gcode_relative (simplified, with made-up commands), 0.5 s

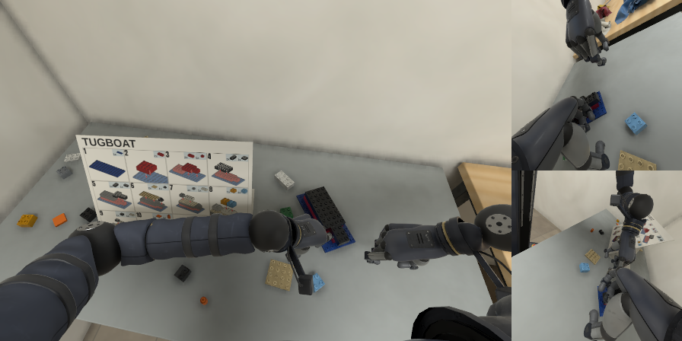R 244 -320 112, 0 0 -100, 27 96 0, 22, tips 17 21 106, 17 72 107, 6 43 74, -10 40 66, -21 39 59. L 311 -164 68, 0 -2 -100, -30 95 -2, 26, tips 16 -18 107, 16 -75 108, 6 -44 74, -10 -40 66, -21 -40 59. Base. Camera 124 -10 666, 60 -8 -79, -13 -99 0

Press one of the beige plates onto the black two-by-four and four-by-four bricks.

T1 G91 G1 X0.0 Y0.0 Z0.0 A0.0 B0.0 C0.0 S22.7
T2 G91 G1 X-23.9 Y57.2 Z-22.0 A0.7 B0.0 C3.3 S21.1
T2 M100 (thumb) -0.1 -2.6 0.8
T2 M100 (index) 0.5 0.5 -0.5
T2 M100 (middle) -0.3 -0.5 1.1
T2 M100 (ring) 0.0 0.0 0.9
T2 M100 (little) -0.3 1.0 0.0
